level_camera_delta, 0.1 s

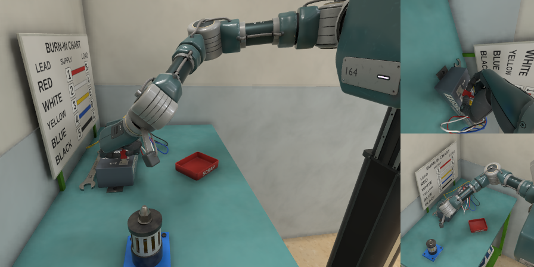R -195 298 543, -5 75 66, -98 9 -18, 4, tips 18 33 106, 19 59 108, 6 45 63, -10 43 56, -22 42 51. Base. Camera 1194, 2 39 92, 100 -4 0

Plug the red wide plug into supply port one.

R500500498512499502496t501513494i502487492m500500500r500500500l500500500 B500500500
